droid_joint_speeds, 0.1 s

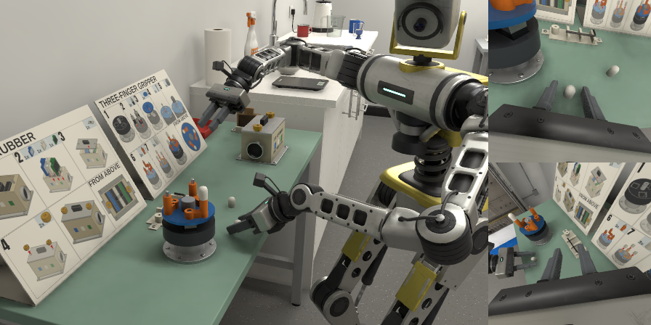R joints 109 88 -108 127 -111 38 26, 472 -286 205, 75 33 -57, 39 -92 0, 30. L joints 54 26 -82 99 -146 34 29, 483 -71 18, 47 -68 -56, -82 -57 0, 45. Torso joints 369. Base. Camera 908 828 603, -40 -83 -39, -90 43 1

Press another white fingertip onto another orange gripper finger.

[0.00, 0.00, 0.00, 0.00, 0.00, 0.00, -0.01, 0.72, 0.03, -0.01, -0.02, -0.02, 0.08, 0.00, -0.02, 0.59, 0.000, 0.000, 0.000, 0.00]
